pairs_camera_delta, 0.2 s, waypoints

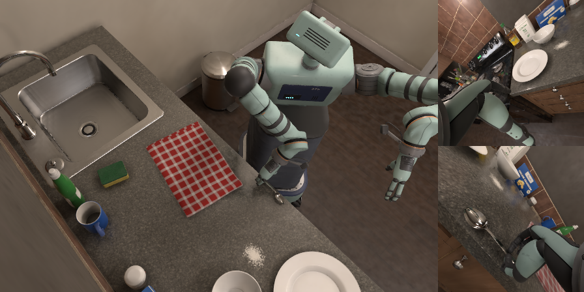R 156 125 1264, -16 45 88, -76 51 -40, 0, tips 14 29 90, 16 45 91, 6 37 57. L 502 109 1036, -2 52 86, 22 -83 51, 81, tips 13 10 103, 18 -89 104, 3 -89 105. Camera 1159, 2 -51 -86

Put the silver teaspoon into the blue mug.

R: position x=-4 y=+0 z=-14 rotation rx=+3.4 ry=-7.5 rz=-0.1 thumb thumb_x=+1 thumb_y=+4 thumb_z=-2 index index_x=+0 index_y=-3 index_z=-2 middle middle_x=+0 middle_y=+0 middle_z=+0 | L: position x=+0 y=+0 z=+0
